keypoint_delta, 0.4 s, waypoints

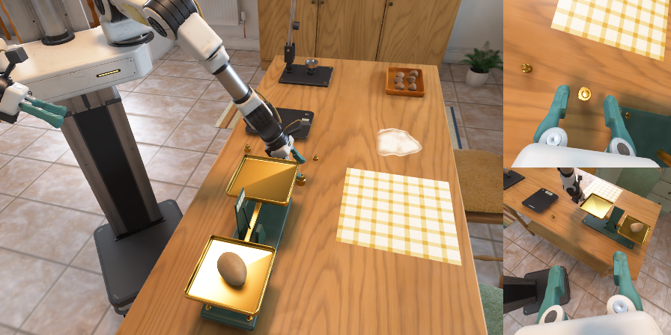R -413 361 598, 75 64 14, 40 -27 -87, 72. L 89 656 742, 54 82 -17, -30 0 -95, 50. Camera 719, -4 66 75, 100 6 0

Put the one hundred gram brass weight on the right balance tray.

R500500500500500500500500500 L508542497500499499500499499
